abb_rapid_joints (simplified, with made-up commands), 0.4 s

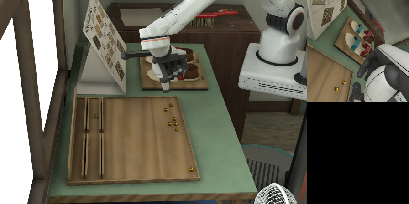R joints -56 45 71 -61 126 89, 407 413 96, -25 -5 -97, 17 -99 1, 5, tips 24 48 155, 25 85 156, 9 62 106, -14 57 94, -30 56 85. Torso joints 533. Base. Camera 86 1765 923, 23 -81 -54, -96 -29 4
MoveAbsJ [-56.4,44.7,71.0,-60.7,126.1,89.3], v10, fine, tool0;
g_MoveTo 4.6;
Set_thumb [24.4,47.7,154.9];
Set_index [25.3,85.4,156.3];
Set_middle [8.7,61.7,105.8];
Set_ring [-14.2,57.4,94.0];
Set_little [-30.3,55.9,85.0];
Set_torso [532.8];
Set_base [0.0,0.0,0.0];

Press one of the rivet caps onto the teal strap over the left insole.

MoveAbsJ [-60.0,49.9,63.2,-61.3,129.9,91.5], v150, fine, tool0;
g_MoveTo 4.5;
Set_thumb [24.4,47.8,154.9];
Set_index [25.1,85.8,156.4];
Set_middle [8.9,61.7,106.0];
Set_ring [-14.2,57.5,94.1];
Set_little [-29.3,55.9,84.3];
